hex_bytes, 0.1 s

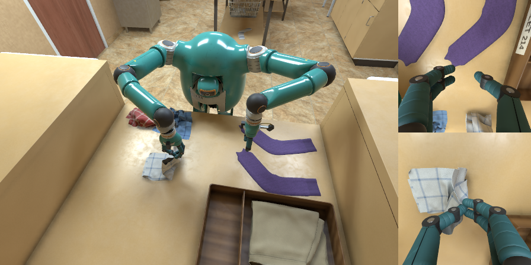R -142 758 513, 4 100 0, 100 -4 -9, 0, tips 0 -4 142, 12 4 144, -12 6 145. L 178 733 541, 0 100 0, -22 0 -98, 35, tips 0 27 146, 12 -25 146, -12 -25 146. Base. Camera 878, -4 77 64, 100 5 0

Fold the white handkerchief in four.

80487F8717D07FF800FFF800800800800800800800800800800800800800800800B84800800800800800800800800800800800800
